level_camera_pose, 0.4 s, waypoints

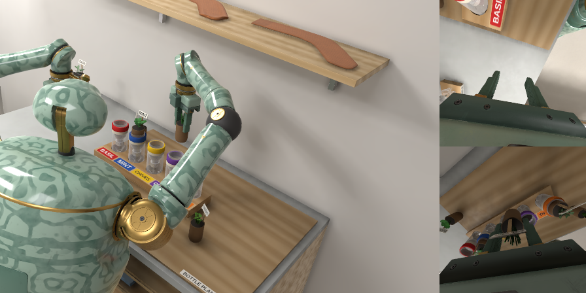R -20 697 1231, 1 100 0, 58 -1 -81, 42. L -425 748 1304, 0 100 0, -56 0 -83, 54. Base. Camera 929, 8 52 85, 99 -15 0
R495674558501600500558499419042 L394687576500600500444500417054 B500500500

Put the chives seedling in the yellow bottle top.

R476674557500600500581500441040
